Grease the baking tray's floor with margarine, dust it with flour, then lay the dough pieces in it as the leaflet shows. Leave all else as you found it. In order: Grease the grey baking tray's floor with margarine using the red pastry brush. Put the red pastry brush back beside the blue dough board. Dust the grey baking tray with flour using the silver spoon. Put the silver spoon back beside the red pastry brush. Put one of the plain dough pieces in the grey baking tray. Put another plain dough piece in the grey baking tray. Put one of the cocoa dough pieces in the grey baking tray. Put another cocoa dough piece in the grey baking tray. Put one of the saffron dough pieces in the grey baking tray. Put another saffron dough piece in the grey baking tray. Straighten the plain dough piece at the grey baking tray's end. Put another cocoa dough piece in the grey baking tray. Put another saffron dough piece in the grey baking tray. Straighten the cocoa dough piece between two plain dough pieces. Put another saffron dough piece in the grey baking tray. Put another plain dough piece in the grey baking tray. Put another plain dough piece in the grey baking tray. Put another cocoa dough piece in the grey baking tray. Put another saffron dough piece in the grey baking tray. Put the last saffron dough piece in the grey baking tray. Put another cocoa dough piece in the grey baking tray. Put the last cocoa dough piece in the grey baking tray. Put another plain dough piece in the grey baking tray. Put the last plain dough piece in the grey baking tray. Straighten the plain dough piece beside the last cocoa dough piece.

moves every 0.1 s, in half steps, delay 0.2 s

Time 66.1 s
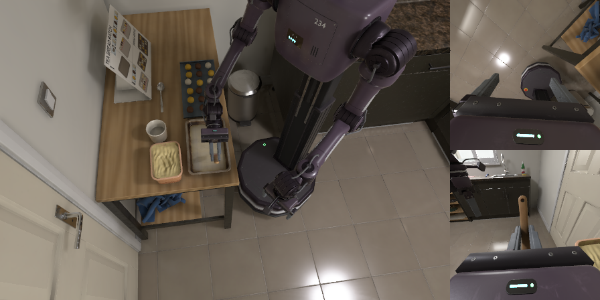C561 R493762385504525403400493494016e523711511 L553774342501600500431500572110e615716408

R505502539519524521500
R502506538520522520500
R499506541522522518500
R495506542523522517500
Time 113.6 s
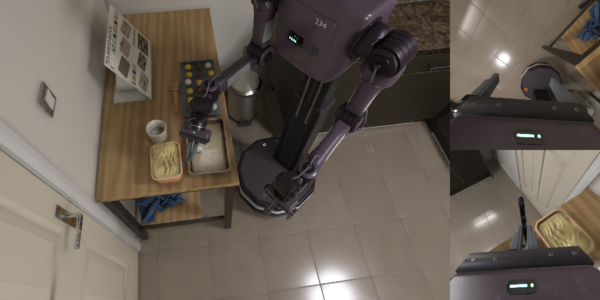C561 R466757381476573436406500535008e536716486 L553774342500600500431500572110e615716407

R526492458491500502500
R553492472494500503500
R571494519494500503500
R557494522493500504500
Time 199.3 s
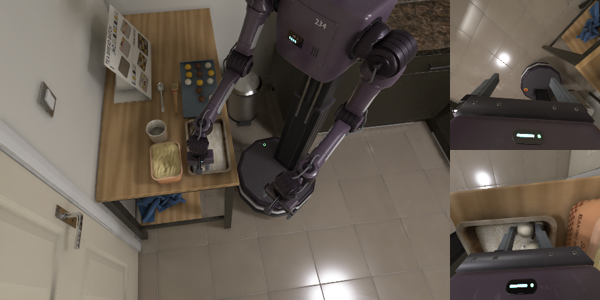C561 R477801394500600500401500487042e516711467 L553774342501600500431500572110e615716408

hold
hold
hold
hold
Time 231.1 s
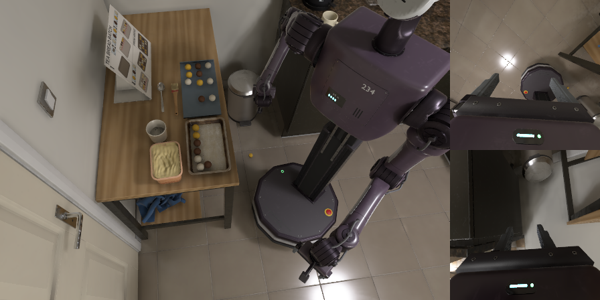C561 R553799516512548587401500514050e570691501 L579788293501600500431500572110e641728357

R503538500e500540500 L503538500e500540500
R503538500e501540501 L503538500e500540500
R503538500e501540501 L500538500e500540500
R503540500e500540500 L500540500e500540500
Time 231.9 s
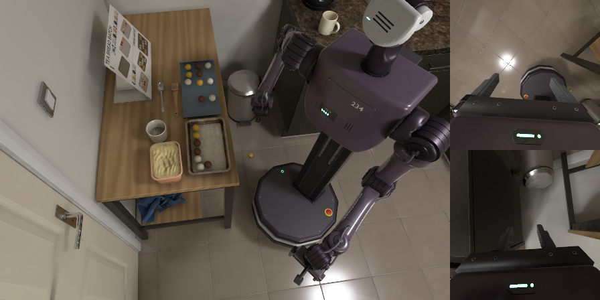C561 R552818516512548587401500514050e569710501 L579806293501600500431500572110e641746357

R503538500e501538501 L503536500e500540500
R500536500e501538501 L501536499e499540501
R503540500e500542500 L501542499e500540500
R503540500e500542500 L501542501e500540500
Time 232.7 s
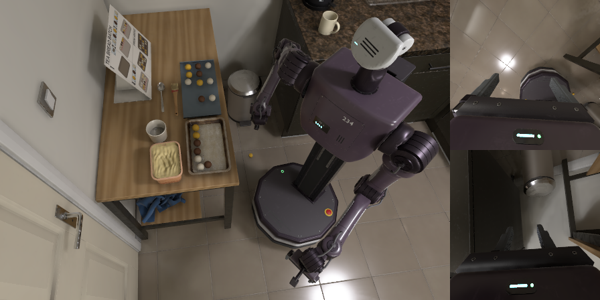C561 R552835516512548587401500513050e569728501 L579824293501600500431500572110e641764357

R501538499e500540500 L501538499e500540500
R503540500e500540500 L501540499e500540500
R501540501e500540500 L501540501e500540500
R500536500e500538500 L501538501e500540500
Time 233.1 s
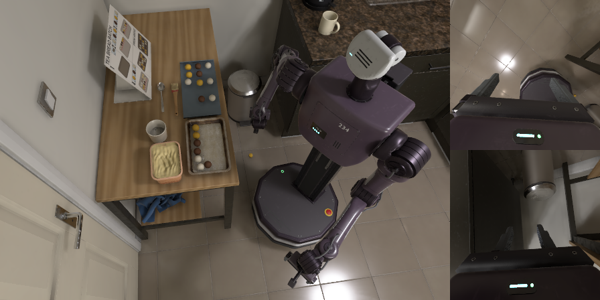C561 R553844516512548587401500514050e569737501 L579833292501600500431500572110e641773357

R501538499e500540500 L501538499e500540500
R503540500e500542500 L501540499e500540500
R503540500e500540500 L503540500e500540500
R500540500e500540500 L501540501e500540500
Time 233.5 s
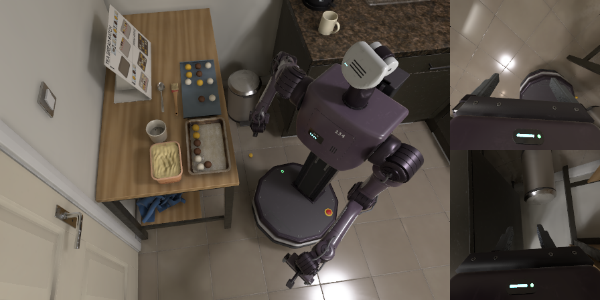C561 R553853516512548587401500514050e569746501 L579842292501600500431500572110e641782357

R503538500e500540500 L503540500e500540500
R503538500e501540501 L501538499e500540500
R500538500e501540501 L501538499e500540500
R500538500e500540500 L501538501e500540500
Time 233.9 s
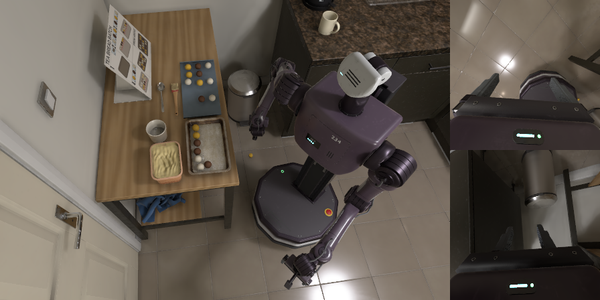C561 R553862516512548587401500513050e569755501 L580851292501600500431500572110e641791357

R501540499e500540500 L501540501e500540500
R503538500e500540500 L501540499e500540500
R503540500e500540500 L501540499e500540500
R500540500e500540500 L501538501e500540500
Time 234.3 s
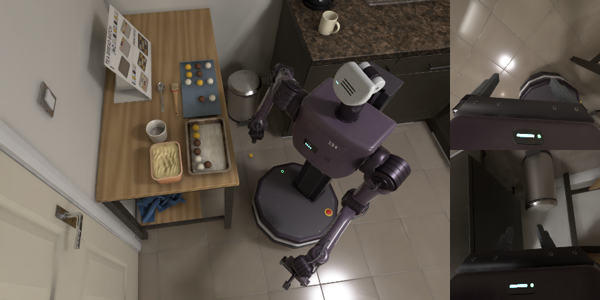C561 R553871516512548587401500513050e569764501 L579860293501600500431500572110e641800357

R503534500e501538501 L501534501e499540501
R500526500e504532504 L501528499e497540503
R500522500e505524503 L501522499e499532501
R501516499e503516500 L500514500e500520500
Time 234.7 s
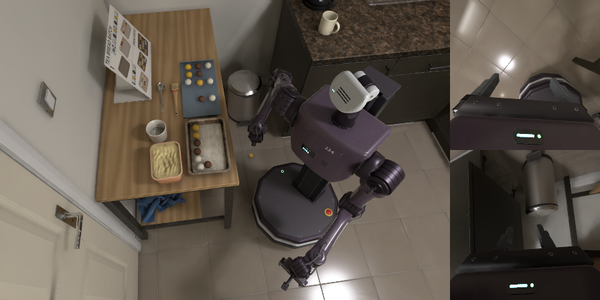C561 R553879516512548587401500513050e569773501 L579868293501600500431500572110e641809357

R503508500e500510500 L501508501e500510500
L503504500e500502500
hold
hold
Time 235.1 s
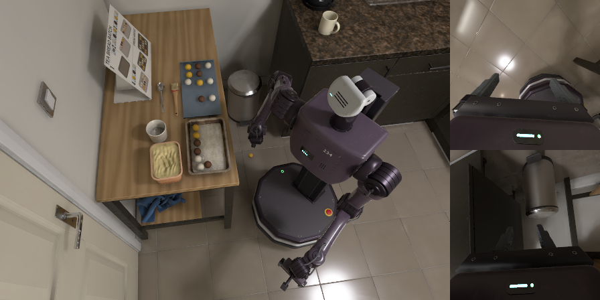C561 R553882516512548587401500513050e570777502 L579871293501600500431500572110e641814357

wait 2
R500502500 L500502500
R500508500e500508500 L500508500e500508500
R501516499e501516501 L501516499e501518501
R501520499e501522501 L503522500e501524501
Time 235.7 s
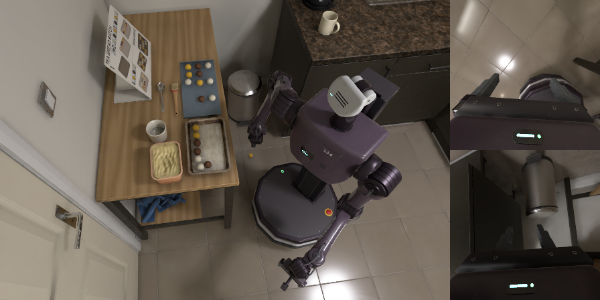C561 R553882516512548587401500514050e570777502 L579871293501600500431500572110e641813357

R501526501e500528500 L503526500e500528500
R501534501e500534500 L501532501e500534500
R501540499e500540500 L500540500e500538500
R501544499e497544497 L500546500e501540499
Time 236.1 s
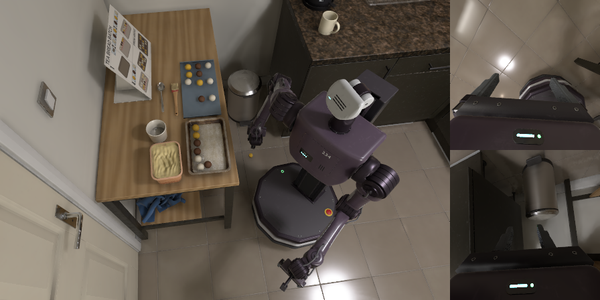C561 R553887516512548587401500514050e570781502 L580876292501600500431500572110e641818357

R500548500e495548497 L501550499e501540499
R500546500e496546498 L503546500e501540499
R503542500e499542499 L501542501e500540500
R503540500e500540500 L500540500e500540500
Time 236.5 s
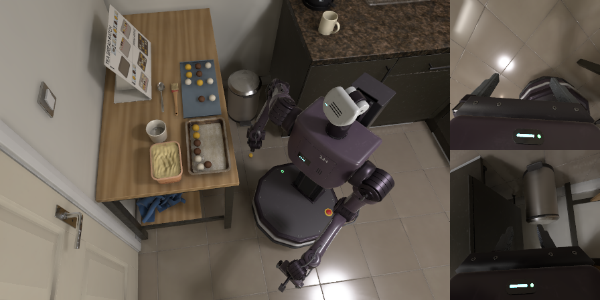C561 R552897516512548587401500513050e569791501 L579886292501600500431500572110e641827357

R501538501e501540501 L501538499e500540500
R500538500e501540501 L503538500e500540500
R501540499e500540500 L501540501e500540500
R503538500e500538500 L500538500e500540500
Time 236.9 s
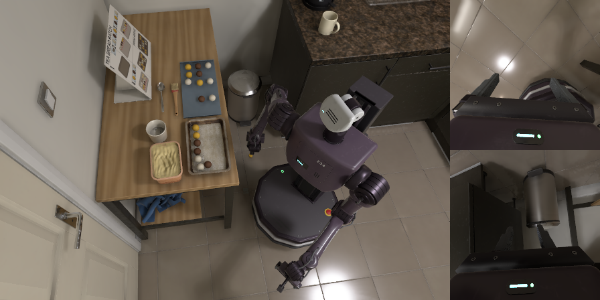C561 R553907516512548587401500513050e569800501 L579896292501600500431500572110e641836357

R501538501e500540500 L500540500e500540500
R500538500e500540500 L501540501e500540500
R500538500e501538501 L503538500e500540500
R501540499e500540500 L501538499e500540500
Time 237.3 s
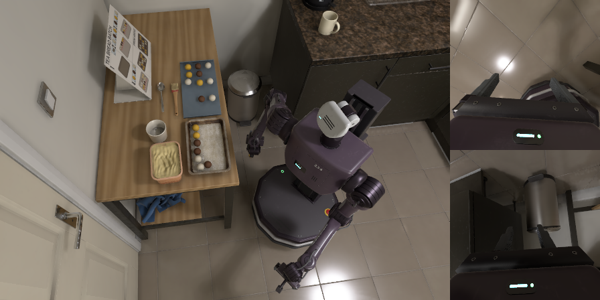C561 R553916516512548587401500513050e569809501 L579905293501600500431500572110e641845357

R503540500e500540500 L500540500e500540500
R500538500e500540500 L500538500e500540500
R500536500e501538501 L501538499e500540500
R500540500e500542500 L500542500e500540500
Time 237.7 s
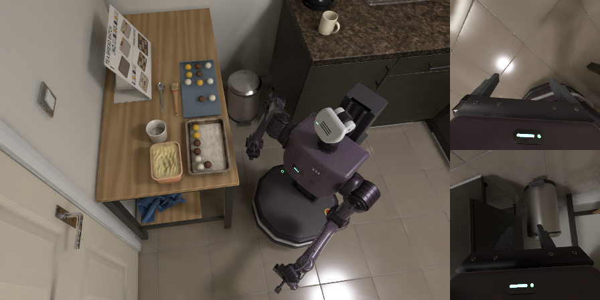C561 R553925516512548587401500514050e569818501 L579914293501600500431500572110e641854357

R503540500e500542500 L501540501e500540500
R500540500e500540500 L503538500e500540500
R500538500e501538501 L501538499e500540500
R500540500e500540500 L500540500e500540500
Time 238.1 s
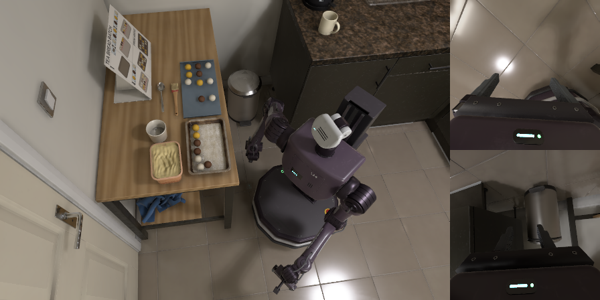C561 R553934516512548587401500513050e569827501 L579923293501600500431500572110e641863357

R501540499e500540500 L500540500e500540500
R500538500e500540500 L500538500e500540500
R501538501e500540500 L500538500e500540500
R501538501e500540500 L501538501e500540500
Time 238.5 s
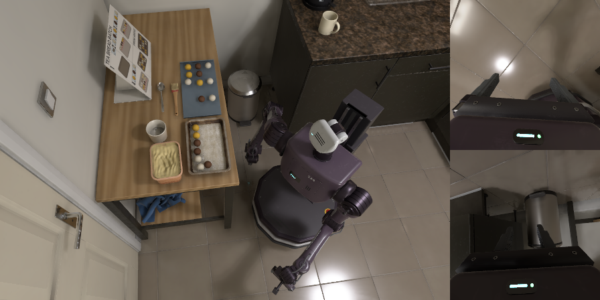C561 R553943516512548587401500514050e569836501 L579932292501600500431500572110e641872357

R501538499e500540500 L501540501e500540500
R500538500e500540500 L501540499e500540500
R500540500e500540500 L501540499e500540500
R500538500e500540500 L500538500e500540500
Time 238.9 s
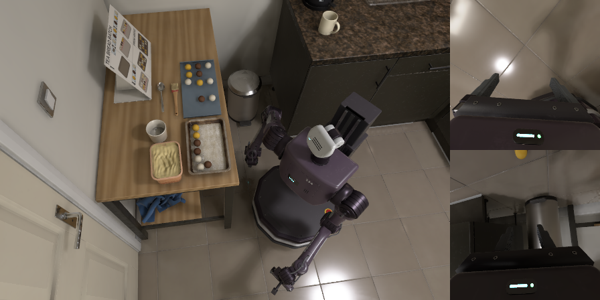C561 R553951516512548587401500513050e569845501 L579940293501600500431500572110e641881357

R501540499e500540500 L500540500e500540500
R500540500e500540500 L500540500e500540500
R500538500e500540500 L500538500e500540500
R500538500e500540500 L500538500e500540500
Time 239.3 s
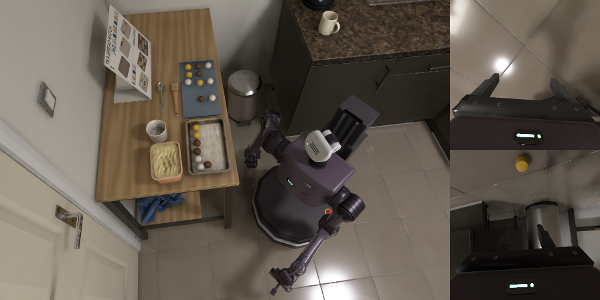C561 R553961516512548587401500513050e569854501 L579949292501600500431500572110e641890357

R500538500e501538501 L500538500e500540500
R500540500e500540500 L501540501e500540500
R503538500e500540500 L501538501e500540500
R500532500e503536503 L501534499e499540501
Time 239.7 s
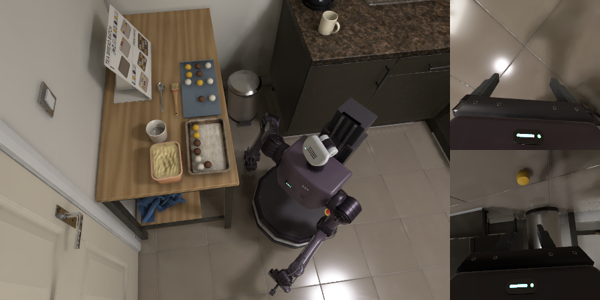C561 R552969516512548587401500514050e569863501 L579958292501600500431500572110e641899357

R500526500e507530505 L501526499e497540503
R500520500e505522503 L500518500e499528501
R500512500e500514500 L500512500e500516500
R501506501 L500508500
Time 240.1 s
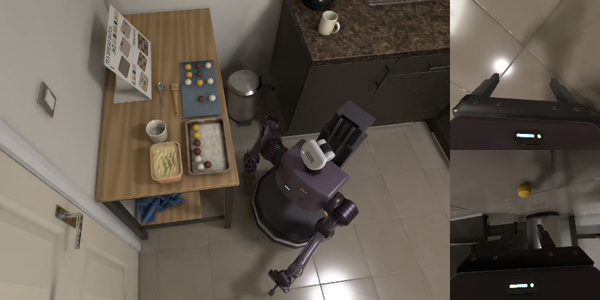C561 R553977516512548587401500514050e570871502 L580966292501600500431500572110e641908357

hold
hold
hold
R498520504
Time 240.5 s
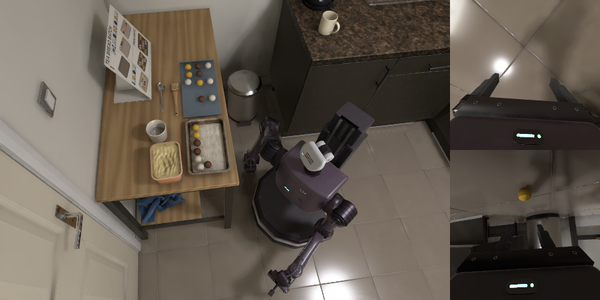C561 R553979516512548587401500514050e570873502 L580967292501600500431500572110e641910357

R498538510
R497544511
R498542510
R499542511
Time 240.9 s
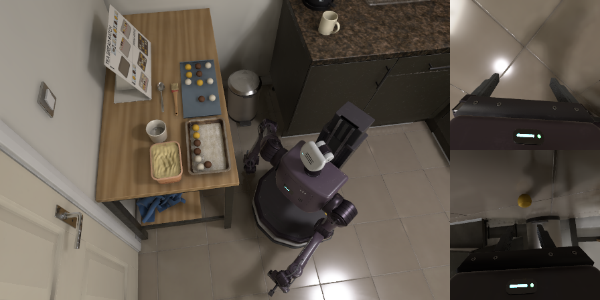C561 R552984518512548587401500514050e568876500 L580968292501600500431500572110e641910357

R499540511
R498524507
hold
hold
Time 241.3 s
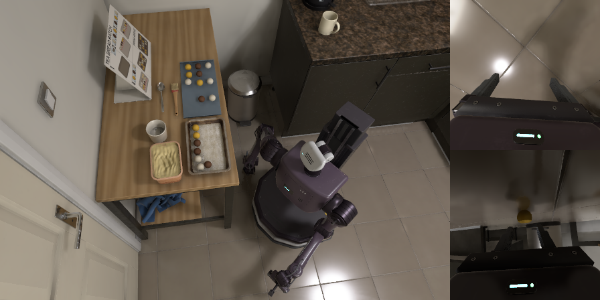C561 R552993520512548587401500513050e564882496 L580968292501600500431500572110e641910357

hold
R500500500
R501512501
R501534507
R500540506
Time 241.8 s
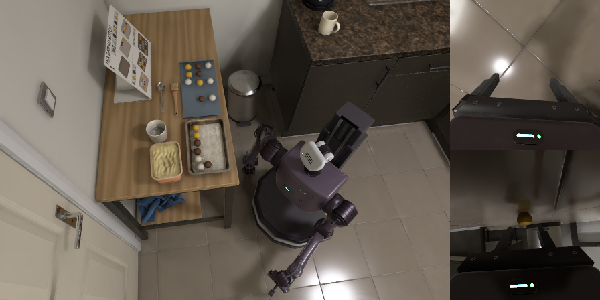C561 R552994520512548587401500513050e563882496 L580968292501600500431500572110e641910357

R499528501
R500516500
R500508500
R500508500497500500474
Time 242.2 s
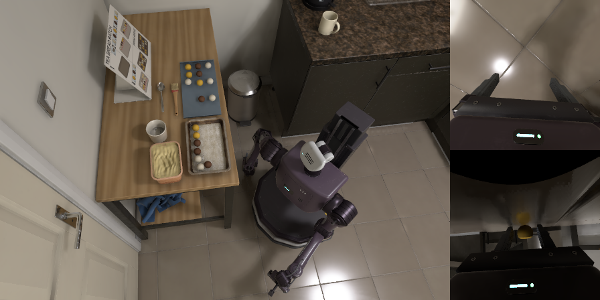C561 R552999521512548587401500513050e561887491 L580968292501600500431500572110e641910357

hold
hold
hold
hold
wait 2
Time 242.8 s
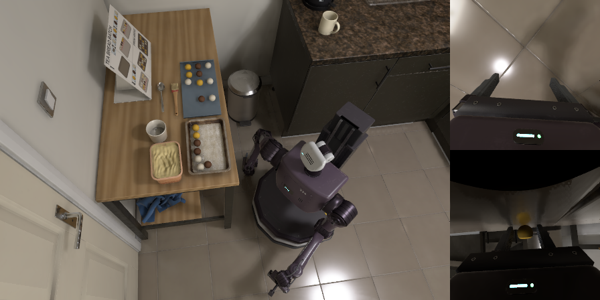C561 R552999521512547587401500513042e561888490 L580968292501600500431500572110e641910357

hold
hold
R501508501496500501495
hold
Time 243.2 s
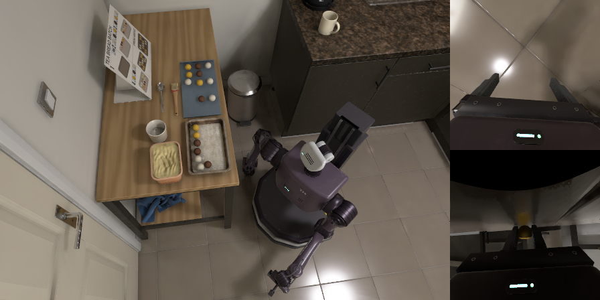C561 R552999521512547587401500513027e561888490 L580968292501600500431500572110e641910357

hold
hold
hold
R501508501497502500508
hold
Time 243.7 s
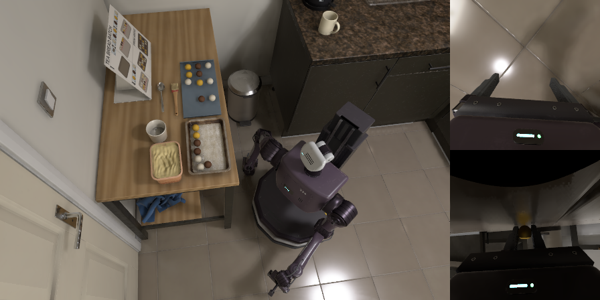C561 R552999521512548587401500513025e561887491 L580968292501600500431500572110e641910357

hold
R501494501
R503476500496500501500
R501446499
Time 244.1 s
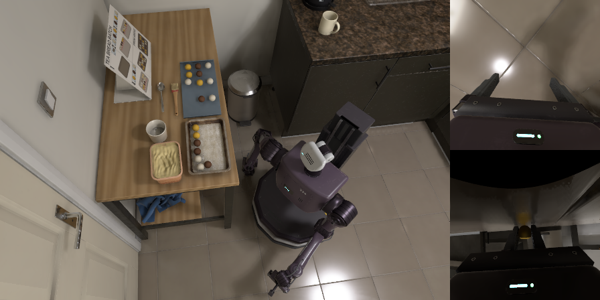C561 R552999521512548587401500514025e561888491 L580968292501600500431500572110e641910357

R502428493
R500416492
R499412490
R499412490
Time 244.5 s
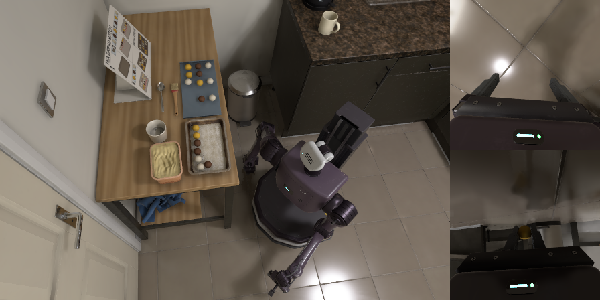C561 R553988520512550586401500514025e565879498 L580968293501600500431500572110e641910357

R500416492
R502448496
R500482500
hold
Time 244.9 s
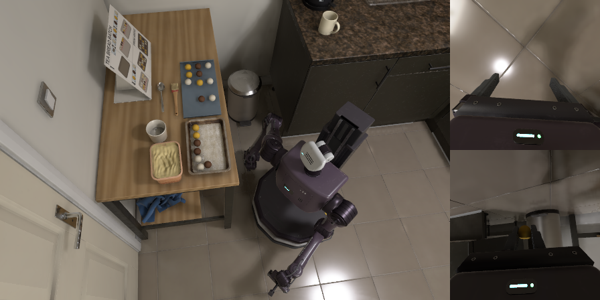C561 R553970518512550586401500514025e574867504 L580968292501600500431500572110e641910357

hold
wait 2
R500500497
hold
R500500500
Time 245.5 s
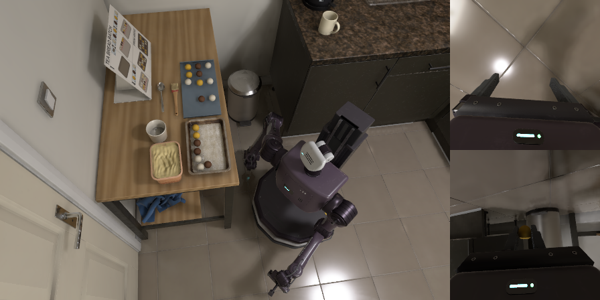C561 R552969518512549586401500514025e575866505 L580968292501600500431500572110e641910357

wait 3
R500498500 L500498500
R500494500 L500494500
R500486500e500486500 L500486500e500488500
R500478500e499478499 L500480500e501476499
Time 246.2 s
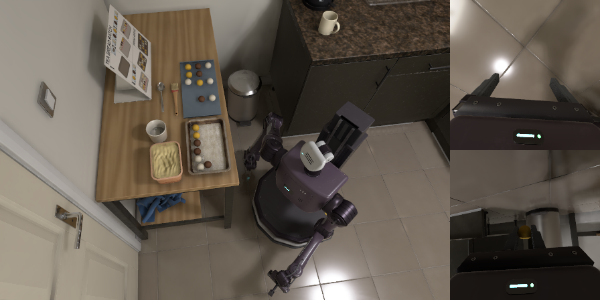C561 R552969518512549586401500514025e575866505 L580967292501600500431500572110e641910357

R500474500e499474499 L500474500e501470499
R500468500e499470499 L500468500e500468500
R501462499e500462500 L500462500e500462500
R501456499e501456501 L500456500e500460500
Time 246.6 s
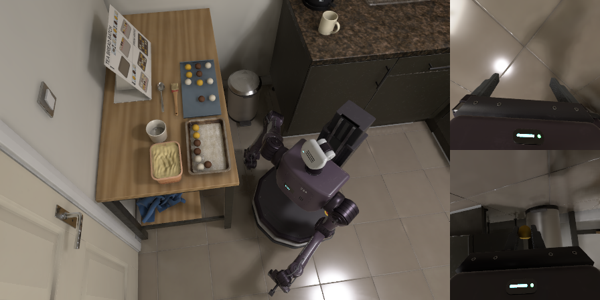C561 R552964518512549586401500514025e575861505 L579962292501600500431500572110e641906357

R501450501e504454502 L501452501e499460501
R500450500e504454502 L501452501e499460501
R500454500e503458500 L501456499e499460501
R501460501e500462500 L500460500e500460500
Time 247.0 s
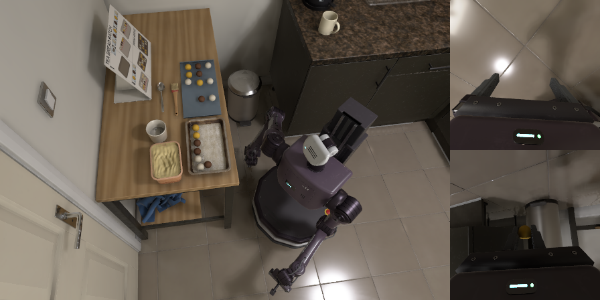C561 R552954518512549586401500514025e576852505 L579952293501600500431500572110e641897357

R500460500e500462500 L500460500e500460500
R500460500e500460500 L500460500e500460500
R500458500e500460500 L501458499e500460500
R501460499e499462499 L500462500e500460500
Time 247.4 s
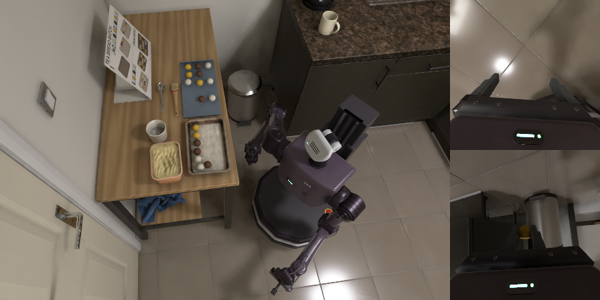C561 R552945518512549586401500514025e576843505 L579943292501600500431500572110e641888357

R500460500e500460500 L501460501e500460500
R501460501e500460500 L500460500e500460500
R503458500e500460500 L500460500e500460500
R500460500e500460500 L500460500e500460500
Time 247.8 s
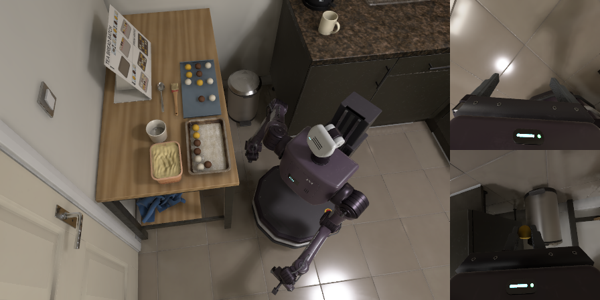C561 R552936518512549586401500514025e576834505 L580934292501600500431500572110e641879357

R500460500e500462500 L501460499e500460500
R500462500e499462499 L503462500e500460500
R500458500e500458500 L501458501e500460500
R501458499e501458501 L500458500e500460500
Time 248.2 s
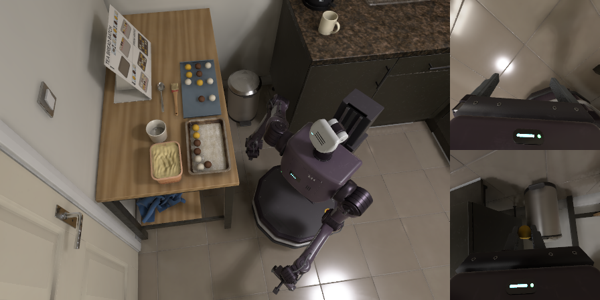C561 R552927518512549586401500514025e576825505 L579925292501600500431500572110e641870357

R503458500e500460500 L500460500e500460500
R501460501e499462499 L500462500e500460500
R500458500e500460500 L501458499e500460500
R500458500e501460499 L501458499e500460500
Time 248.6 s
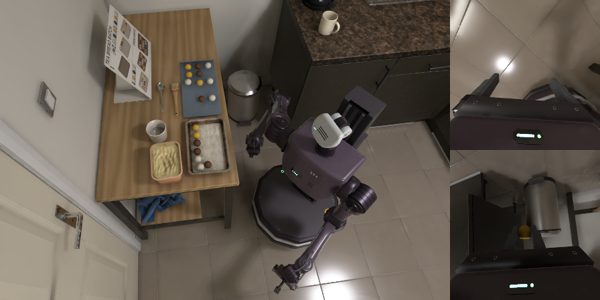C561 R552918518512549586401500514025e576816505 L579916293501600500431500572110e641861357

R500460500e500460500 L501460501e500460500
R500458500e500460500 L501460501e500460500
R501458499e500460500 L500460500e500460500
R501462499e499462499 L500462500e501460499
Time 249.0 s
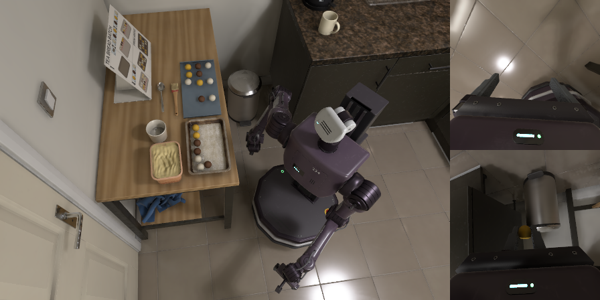C561 R552909518512549586401500514025e576807505 L580907293501600500431500572110e641852357

R501462501e499460499 L501460499e500460500
R501458501e500458500 L503458500e500460500
R501458499e500460500 L500458500e500460500
R501460499e500460500 L500460500e500460500
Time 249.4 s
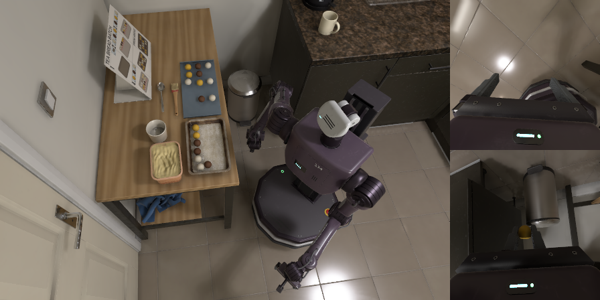C561 R552900518512549586401500514025e576798505 L580898292501600500431500572110e641843357

R500460500e500462500 L501462499e500460500
R501458501e500460500 L503460500e500460500
R503458500e500460500 L503460500e500460500
R501458499e500460500 L500458500e500460500
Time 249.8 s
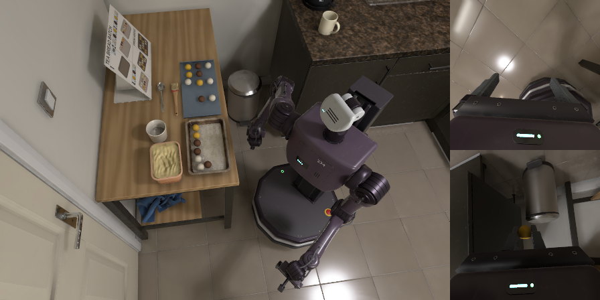C561 R552891518512549586401500514025e576789505 L579889292501600500431500572110e641834357

R500460500e500460500 L500458500e500460500
R501460501e500460500 L500460500e500460500
R500460500e500460500 L503460500e500460500
R500462500e499462499 L503464500e501460499
